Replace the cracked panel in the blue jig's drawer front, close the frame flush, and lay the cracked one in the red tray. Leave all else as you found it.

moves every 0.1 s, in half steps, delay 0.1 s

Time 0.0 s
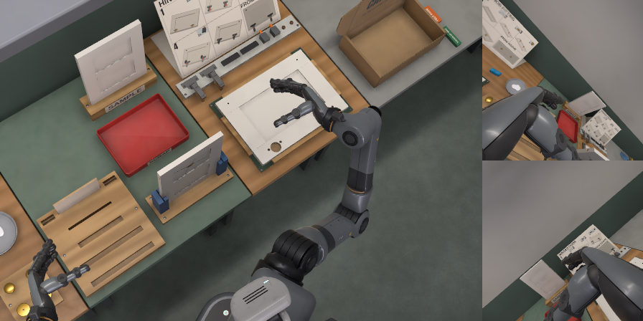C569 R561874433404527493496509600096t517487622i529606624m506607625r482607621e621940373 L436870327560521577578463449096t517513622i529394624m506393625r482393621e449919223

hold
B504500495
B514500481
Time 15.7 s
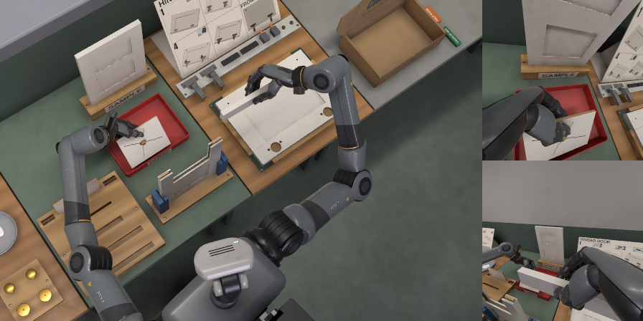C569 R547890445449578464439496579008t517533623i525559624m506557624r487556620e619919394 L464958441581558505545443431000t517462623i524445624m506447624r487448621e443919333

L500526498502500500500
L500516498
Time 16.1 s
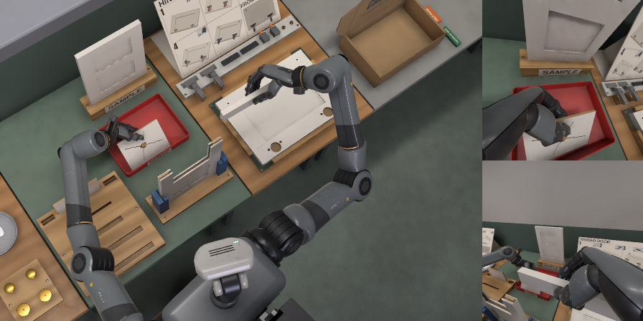C569 R547890445449578464439496579008t517533623i525559624m506557624r487556620e619919394 L464962441581558505545444431000t517462623i524445625m506447624r487449621e443921332

hold
hold
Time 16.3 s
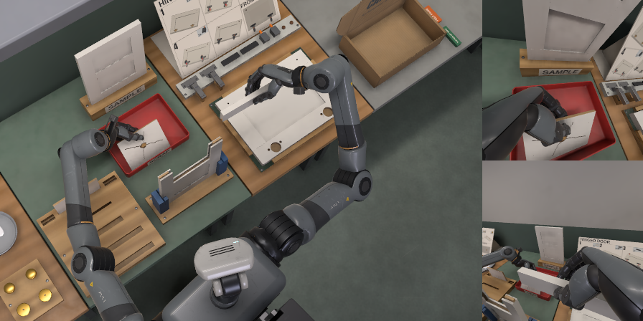C569 R547890445449578464439496579008t517533623i525559624m506557624r487556620e619919394 L464962442581558505545444431000t517462623i524445624m506447624r487449621e444921332

L498502500502500501500t504474488i499516492m500507496r500503498
L495504503503500503500t501491497i500506498m500503499r500501500
L495506505503500503500t500501500i500499500m500499500r500499500
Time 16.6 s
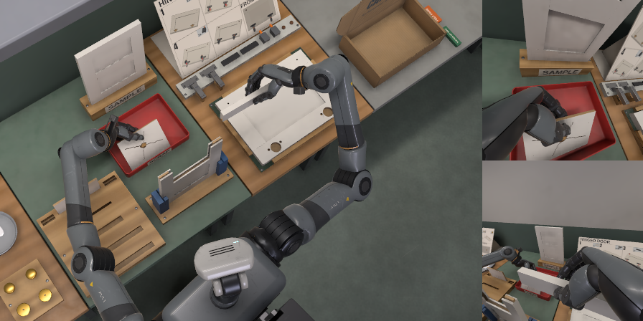C569 R547890445449578464439496579008t517533623i525559624m506557624r487556620e619919394 L464962442581559506545445430000t517462623i524445624m506447624r487449620e444921332

L497508507505500503500t500501500i500499500r500498500
L495508505505500503500t500502500i500499500m500498500r500497500
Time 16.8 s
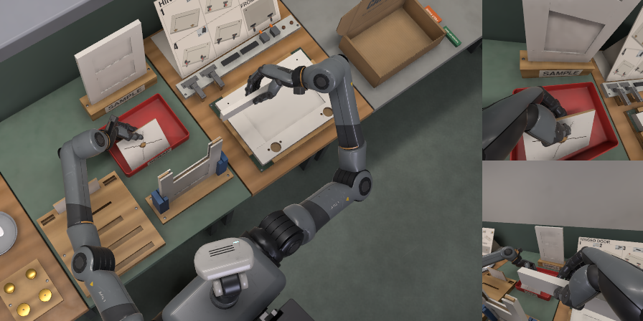C569 R547890445449578464439496579008t517533623i525559624m506557624r487556620e619919394 L463963443580560506546446429003t518464623i524443625m506446625r487449621e444921333

L495508503505500503500t500502500i500499500m500497500r500497500
L495506505505500503500t499505500i500496500m500493500r499493500
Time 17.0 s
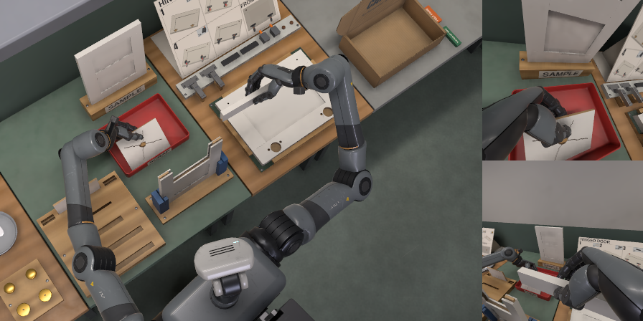C569 R547890445449578464439496579008t517533623i525559624m506557624r487556620e619919394 L463964443579561508547448428006t518465624i525442625m506445625r487446621e444922332

L495506505505500503500t499511500i501489499m500488500r499489500
L495506505505500503500t499511500i501486499m500487500
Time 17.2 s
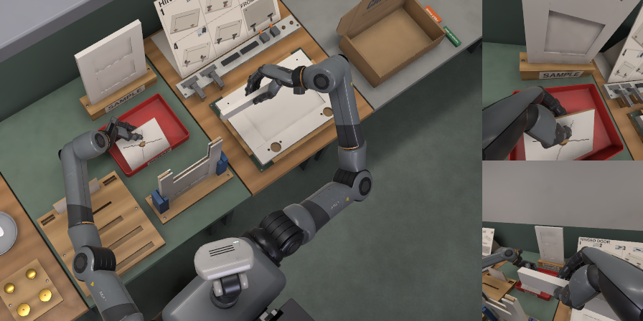C569 R547890445449578464439496579008t517533623i525559624m506557624r487556620e619919394 L462965444578562508547450427014t517469624i525438625m506439625r486441620e444922333

L495506505505500503500i501488499r499490500
L497506505505500503500t500503500i501492499r499492500
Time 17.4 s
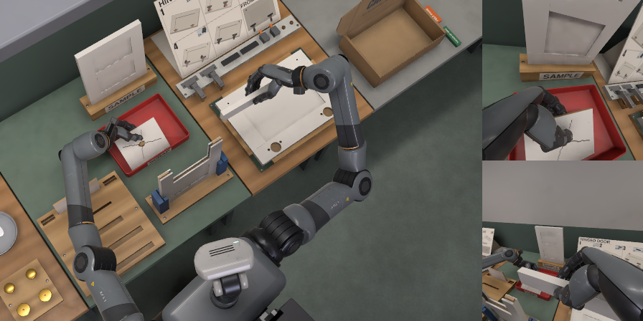C569 R547890445449578464439496579008t517533623i525559624m506557624r487556620e619919394 L462965445578562509548452426030t516476624i526428624m506431625r486435621e445922333

L497506505505500503500
L495506505505500505500i500501500
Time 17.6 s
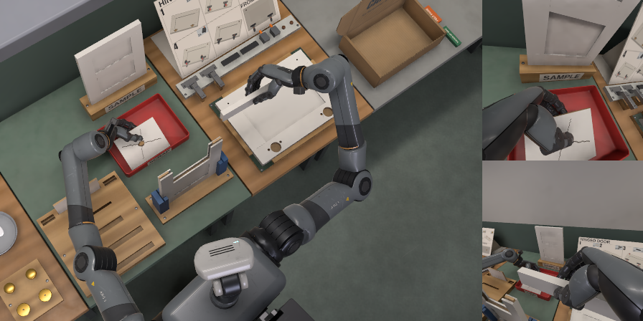C569 R547890445449578464439496579008t517533623i525559624m506557624r487556620e619919394 L461966445577563511548454425033t516477624i526425624m506430625r485430621e445922333

L494506508508500506500i500503501
L494506508510500508500i500504501
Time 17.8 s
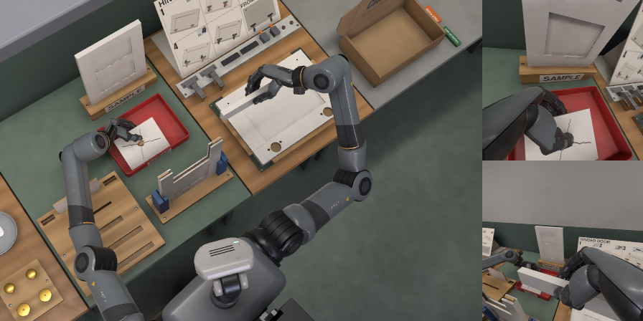C569 R547890445449578464439496579008t517533623i525559624m506557624r487556620e619919394 L461967446576564512549456425033t517477624i526425624m506430625r485429621e445923333

L494506508512500509500i500504501
Rm500485491 L494504508513498511500
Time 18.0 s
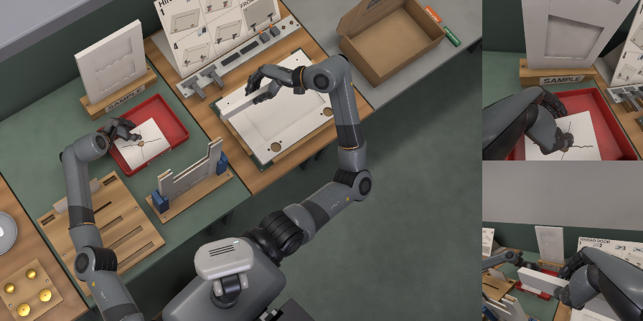C569 R547890445449578464439496579008t517533623i525559624m506557624r487556620e619919394 L460968447573567515550462422031t517477624i526428625m506430625r485429621e445924332

L494500508512498509500i500502500
L493492506512500507500e498514490
